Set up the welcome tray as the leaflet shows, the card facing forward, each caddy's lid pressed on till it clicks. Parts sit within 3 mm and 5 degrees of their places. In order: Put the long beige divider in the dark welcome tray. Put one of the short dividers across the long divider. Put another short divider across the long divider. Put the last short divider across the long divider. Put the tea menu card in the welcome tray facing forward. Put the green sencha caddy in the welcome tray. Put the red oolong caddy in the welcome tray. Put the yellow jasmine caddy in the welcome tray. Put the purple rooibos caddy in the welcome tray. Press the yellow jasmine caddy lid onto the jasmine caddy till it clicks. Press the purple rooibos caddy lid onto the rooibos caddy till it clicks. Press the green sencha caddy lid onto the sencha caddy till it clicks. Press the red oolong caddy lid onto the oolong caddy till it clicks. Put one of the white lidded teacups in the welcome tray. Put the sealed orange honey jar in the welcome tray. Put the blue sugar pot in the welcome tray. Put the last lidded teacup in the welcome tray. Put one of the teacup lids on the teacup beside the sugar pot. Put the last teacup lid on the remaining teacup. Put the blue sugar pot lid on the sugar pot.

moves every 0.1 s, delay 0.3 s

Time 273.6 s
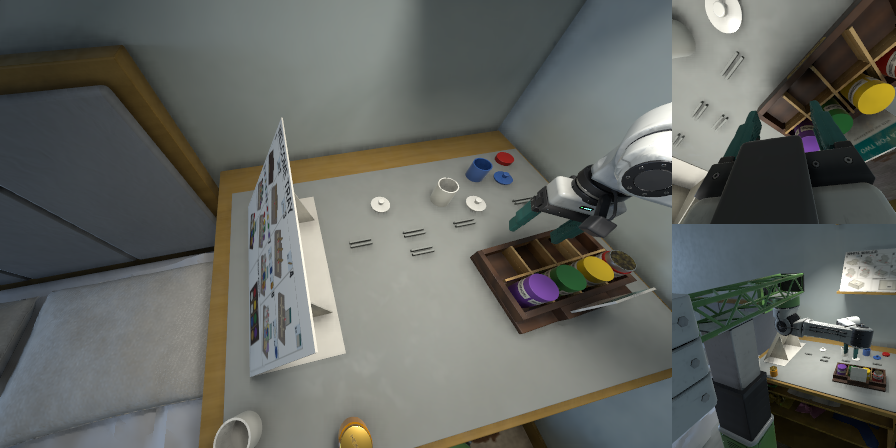C558 R603605317500600500594500465071e644533242 E488558

R469500546
R471506543
R474512538
R483516525
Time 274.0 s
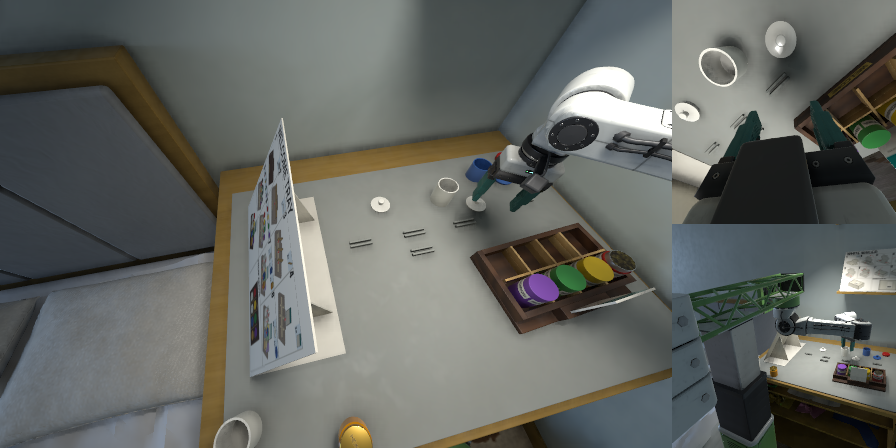C558 R589604337500600500594500465071e634535265 E488558

R492517513
R498511505e496503504
hold
R501500499
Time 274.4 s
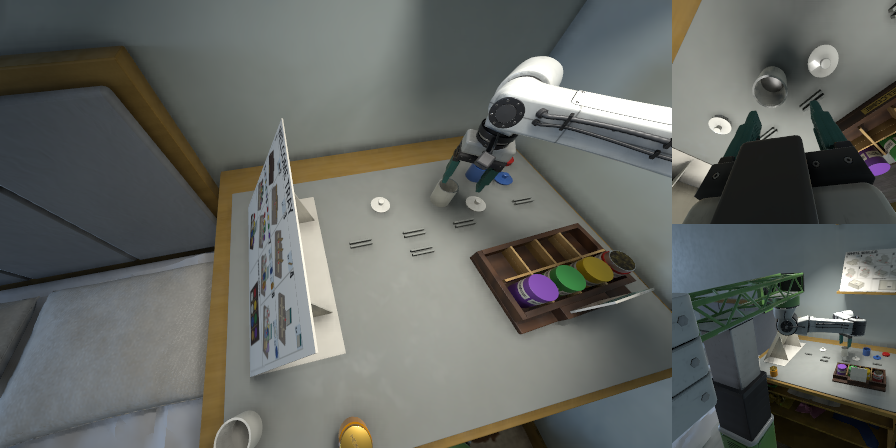C558 R578609353499600499594500465071e623539280 E488558

hold
hold
hold
B501497500
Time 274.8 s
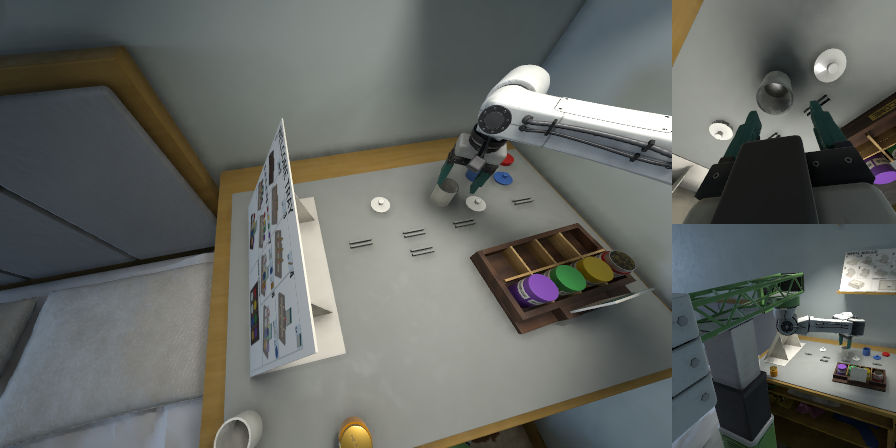C558 R577612354500600500594500465071e622539281 E488558

B503487500
B505474500
B507462500
B510453500
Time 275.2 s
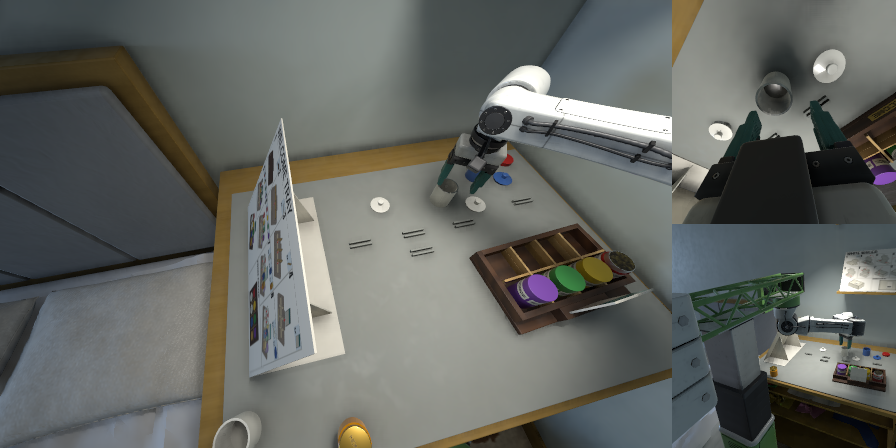C558 R577612354500600500594501465071e621540281 E488558

B511447500
B511445500
B511446501
B510450501
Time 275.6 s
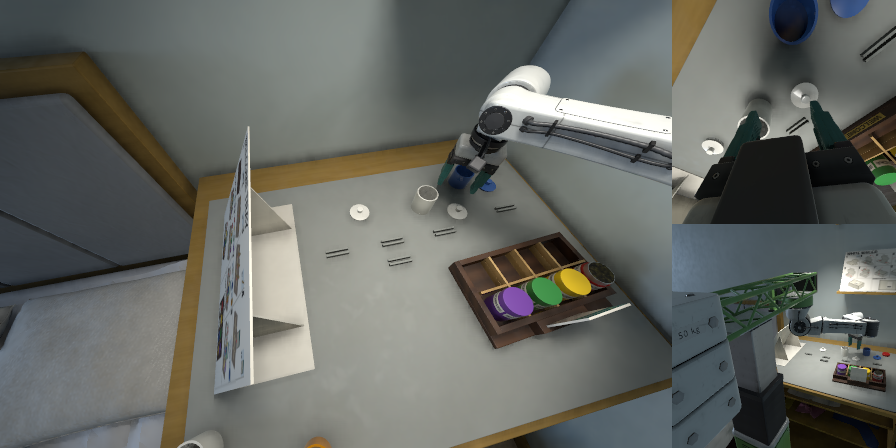C558 R577612354500600500594501465071e619540280 E488558

B508459500
B506470500
B504483500
hold
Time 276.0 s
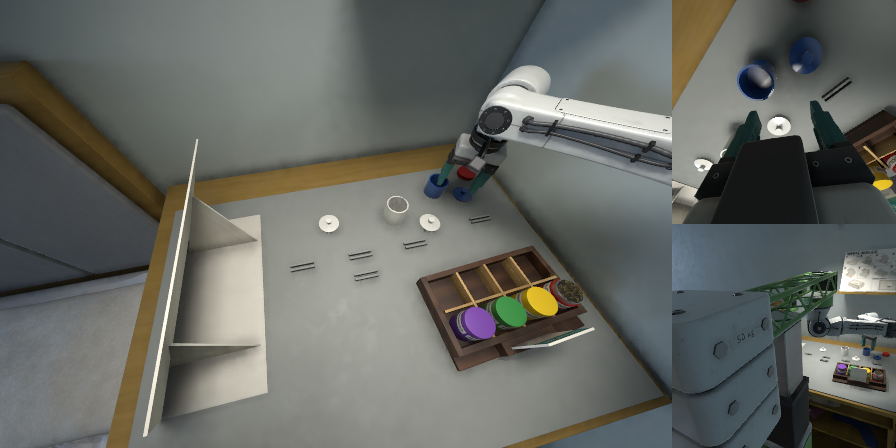C558 R577612354499600500594501465071e619540280 E488558

hold
hold
hold
hold
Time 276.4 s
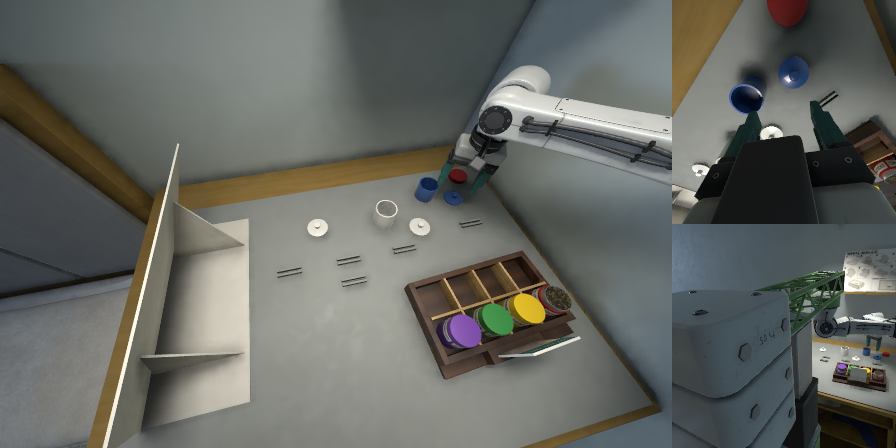C558 R577612354499600500594501465071e622540281 E488558

R507500510 B500500500
R515501522
R521502532
R524502538
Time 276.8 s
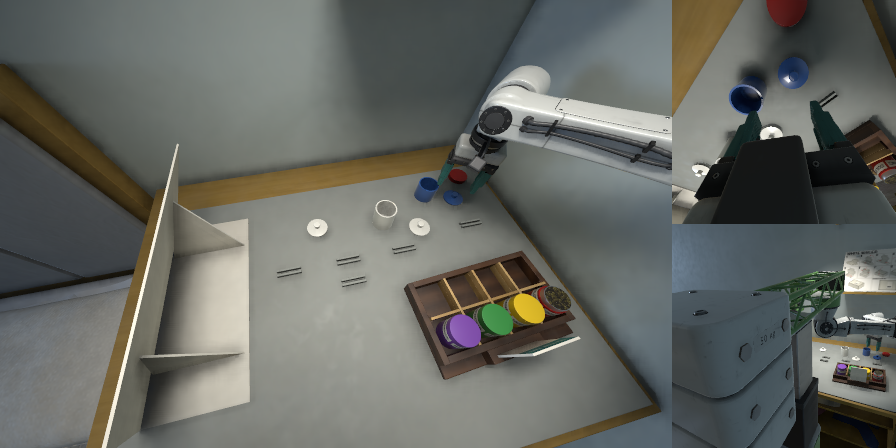C558 R578612355499600500594501465071e622540281 E488558

R527503541
R527507539
R522515533e468506523
R516523525e468509520
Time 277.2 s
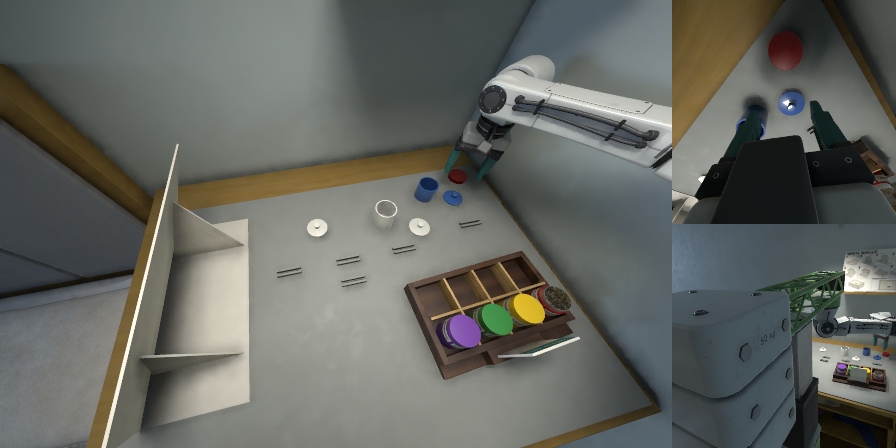C558 R587613369499600500594501465071e616540287 E488558

R509523513
R504519504
R501510501
hold
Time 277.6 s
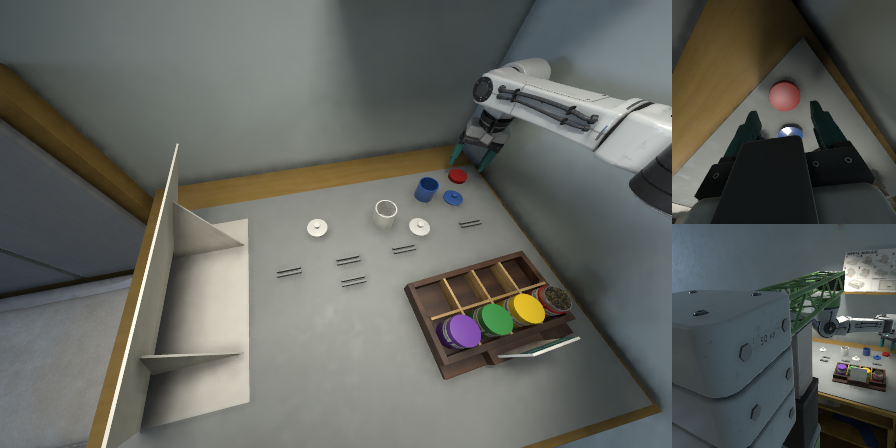C558 R595620382499600500594501465071e602543297 E488558

hold
hold
hold
R500509499
R499518499500500500468
